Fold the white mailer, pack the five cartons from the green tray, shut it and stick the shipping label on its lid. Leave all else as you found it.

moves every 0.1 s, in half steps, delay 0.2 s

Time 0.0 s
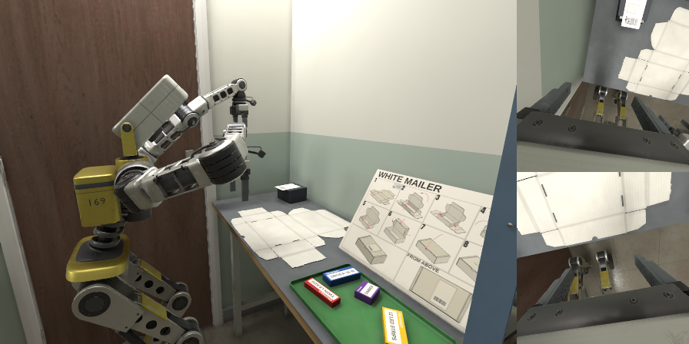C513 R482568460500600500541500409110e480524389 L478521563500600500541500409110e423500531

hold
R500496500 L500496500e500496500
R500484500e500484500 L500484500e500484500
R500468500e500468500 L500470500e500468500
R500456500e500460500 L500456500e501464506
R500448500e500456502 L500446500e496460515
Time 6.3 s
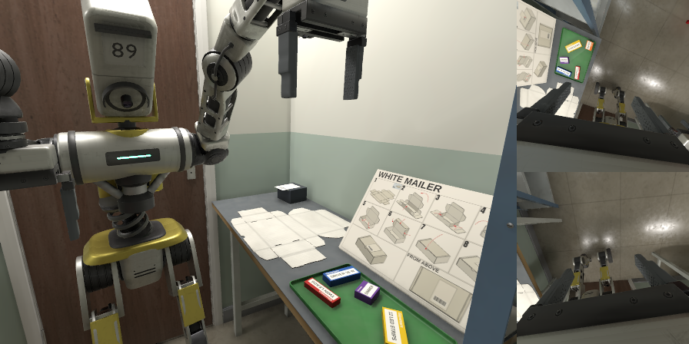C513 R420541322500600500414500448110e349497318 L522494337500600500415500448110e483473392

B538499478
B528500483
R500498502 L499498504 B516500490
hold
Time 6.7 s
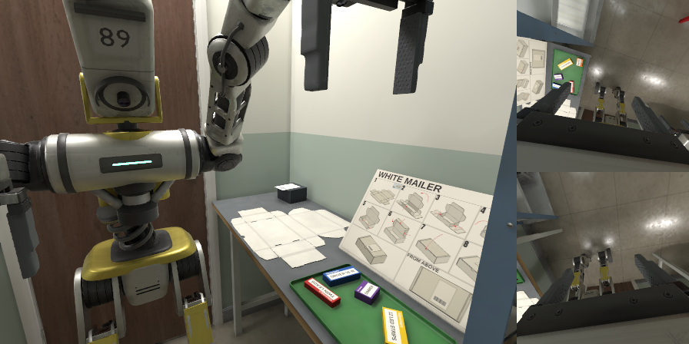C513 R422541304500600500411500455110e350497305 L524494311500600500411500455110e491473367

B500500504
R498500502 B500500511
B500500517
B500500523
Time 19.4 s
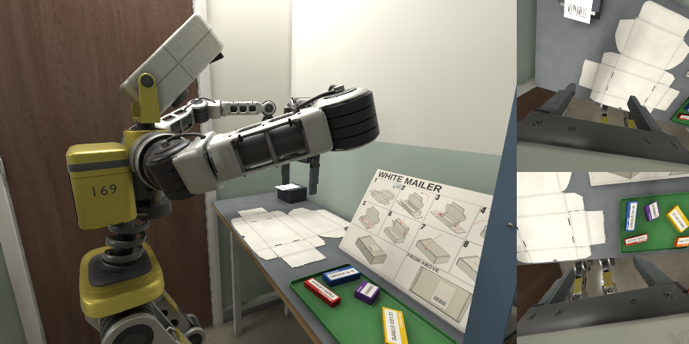C513 R528553422500600499552500415105e533502351 L511551525500600500548500412094e439496515

R548584545502508498500 L497614521500506500500
R548582545502508500474 L502610522502506500467
R547584543502508500500 L520604525502506500500
R549584543500506498474 L536592525500506500500e554568469
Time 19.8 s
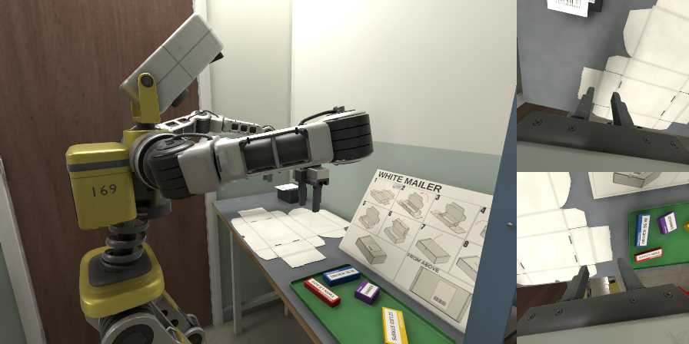C513 R539572432500600499546500411052e536510360 L510576529500600500543500410031e440508518

R555580540500506498500 L527556514e538542474
R554572534502508500500 Le511510490
R533542519e496522527
R511512506
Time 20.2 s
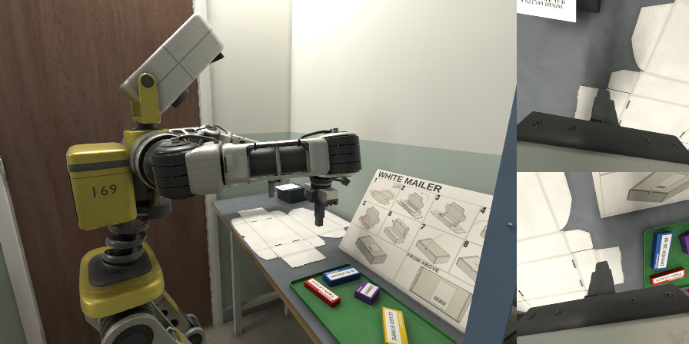C513 R550590441499600499542499409000e537520372 L515596533499600500540500408000e449521514

L500500500
R500500500500500498500
hold
R500506502 L500504500
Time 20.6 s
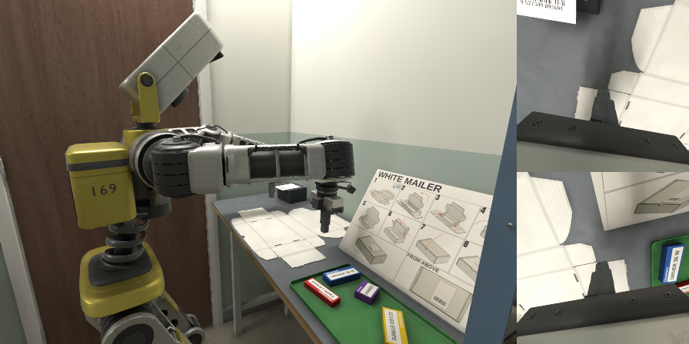C513 R554596444499600500540500408000e536523376 L515595534499600500540500408000e449521513

R500538502 L502536500
R501568504 L504570499
R501570504 L504572499
R500554502 L502554500
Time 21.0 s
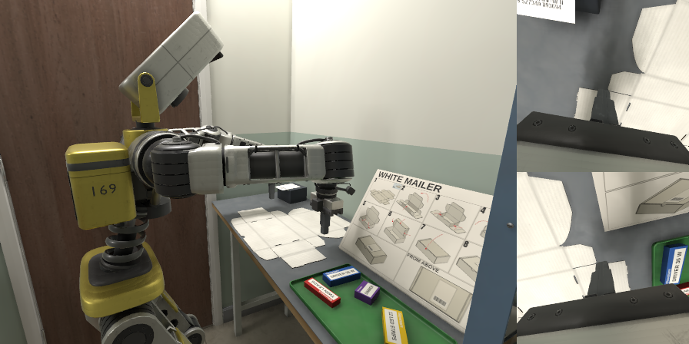C513 R554599444500600500540500408000e536524377 L515599534499600500540500408000e450523513

R498538502 L502536498
R498526502 L500526498
R500514500 L500514500
R500510500
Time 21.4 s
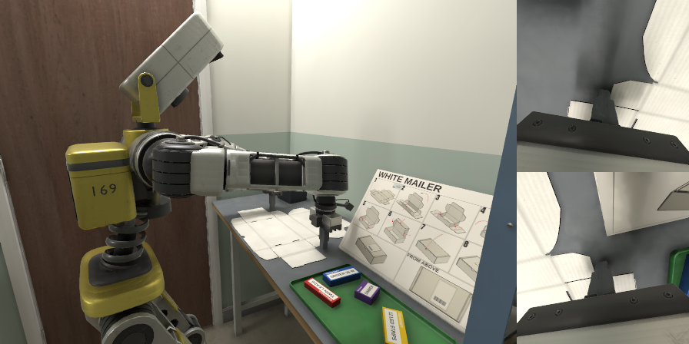C513 R554612445500600500540500408000e535531380 L516611533499600500540500408000e453532510

L500508500500500500500
hold
hold
R495506509 L505504491
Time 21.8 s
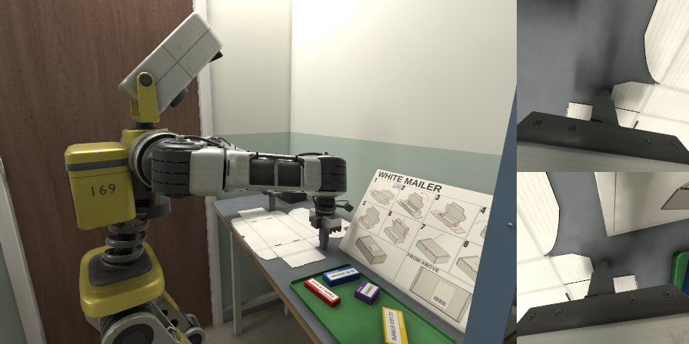C513 R554612445500600500540500408000e535532380 L516612533500600500540500408000e453533509

R492502515 L507502483
R493502517 L507500483
R495500509
R497494507 L505494493
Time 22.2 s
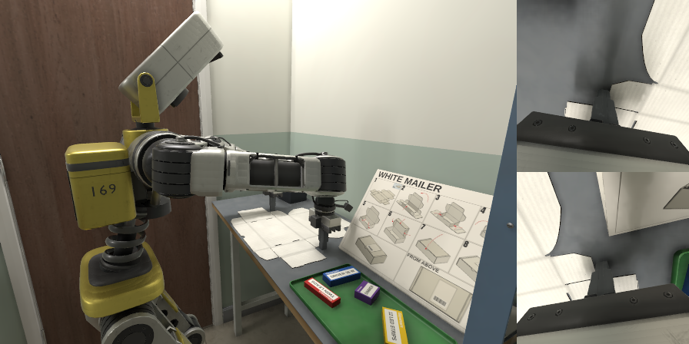C513 R553612446500600499540499408000e535532381 L516612532500600501540501408000e453532510

R497488507 L505488493
R497480509 L505480491
R495474509 L504476489
R494472511 L506474489
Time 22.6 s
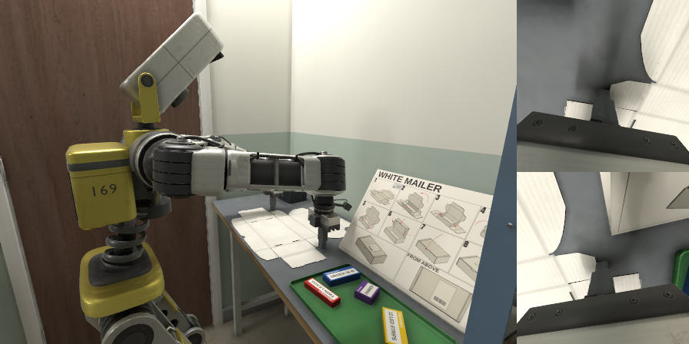C513 R553611446500600499540499408000e535531382 L517611532499600501540501408000e453531510

R492470515 L506472485
R491468520 L507470481
R489468522 L509472478e504472499
R488472524 L512476474e503474495
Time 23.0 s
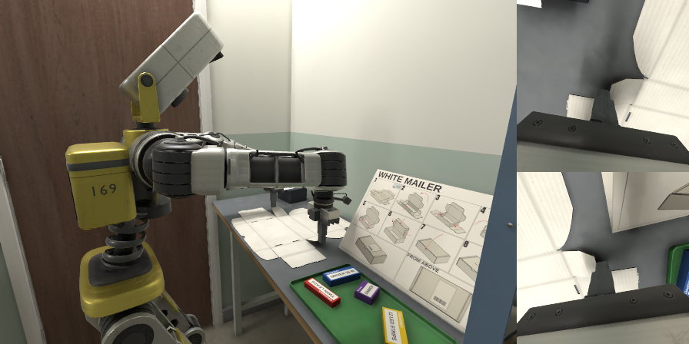C513 R553606447500600499539499408000e535528382 L517605530500600501540501408000e452527511

R486478529 L514478471e504484497
R482490537 L516490461
R479504546 L521504452
R478512552 L525518443
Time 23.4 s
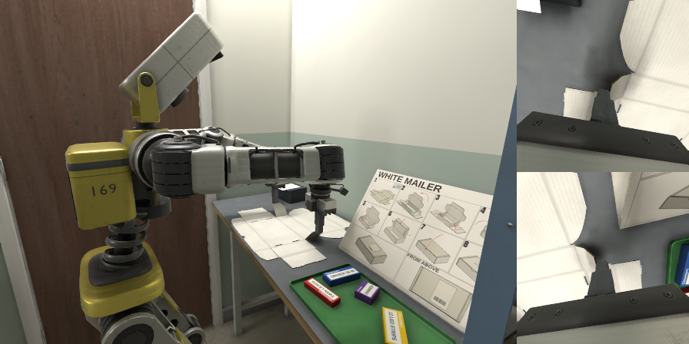C513 R551599452500600499539499408000e534526385 L519599526500600501540501408000e452522511

R478514552 L524516448
R479520546 L519520454
R482528539 L516528461
R488534528 L514534471
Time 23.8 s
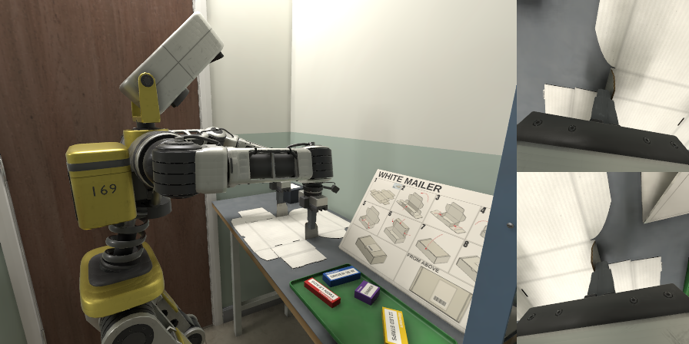C513 R546601462500600500540500408000e530528395 L524601515500600501540501408000e456523507

R493534519 L509534482
R495530509 L504528489
R499518504 L501516496
R502476498 L498476502e497480507
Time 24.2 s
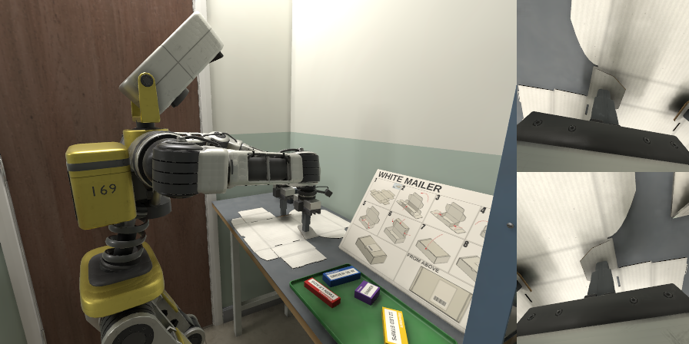C513 R543608469500600500540500408000e525533402 L527608508500600500540500408000e459528503

R503434493 L495436507e489452518
R504418485e522446472 L490418512e481442523
R496426476500500500510 L480424513
R468454475500500500509 L456450491500502500500
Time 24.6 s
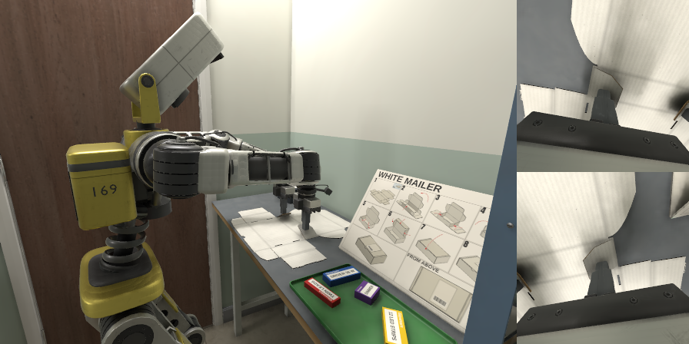C513 R543603469500600500540500408000e527530401 L526603509500600500540500408000e458524504

R437486476500500502540 L429480463500502500510
R428516481500500502540 L417498449500502500506e444458539
R435540488500500500540 L418508446498502502506e452464528
R454562493498500500540 L422516444498504502500
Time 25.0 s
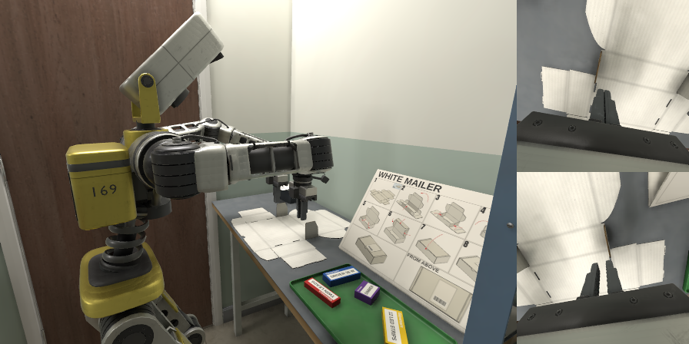C513 R536593464500600500540500408028e531522393 L517592506500600501539501408010e449513513

R473568498498500500540 L422520444500504500516
R488544498500500502522 L422520444
R496514499 L424520441498502502511
L424520441
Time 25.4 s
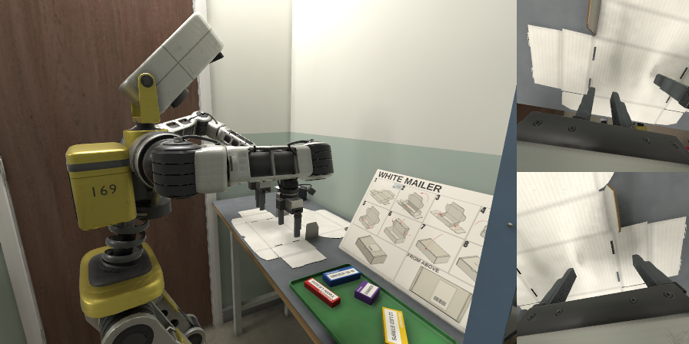C513 R526604462500600499540499408109e531527394 L499595494500600501537501407029e439507518

L424524445500502502500e480518515
L434538452500504500500e484536517
L447550460
L470534476
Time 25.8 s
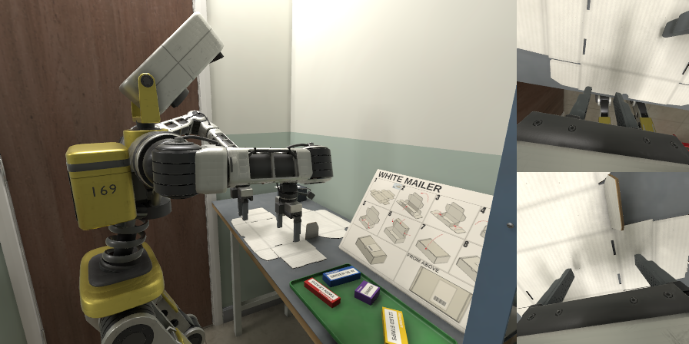C513 R525606462500600500540500408110e531528394 L482599481500600501536501407040e434508521

hold
hold
hold
R500516502 L502518500494500499500e489528508
